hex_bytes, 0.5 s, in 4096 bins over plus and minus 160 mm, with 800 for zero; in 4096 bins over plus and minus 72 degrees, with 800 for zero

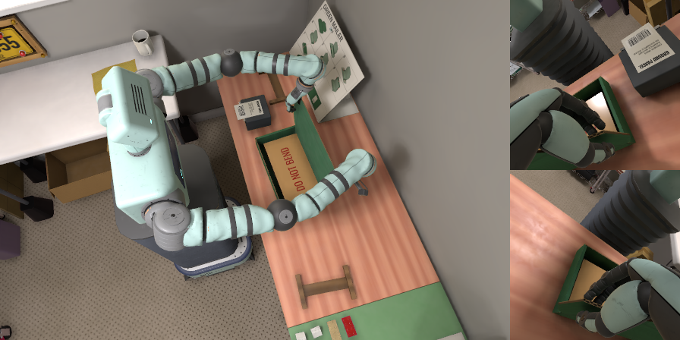R 218 1154 412, 25 97 -1, -97 25 4, 15, tips 13 27 104, 18 53 105, 3 55 105. L 101 1155 763, 21 97 15, 78 -26 57, 18, tips 13 -25 105, 18 -56 106, 3 -56 106. Base. Camera 2202, -5 92 39, 100 5 0

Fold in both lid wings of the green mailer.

801807804800800800FFF80182880280079A8068007A38048057FE801800800800FFF80179F80080086F801800862801800800800
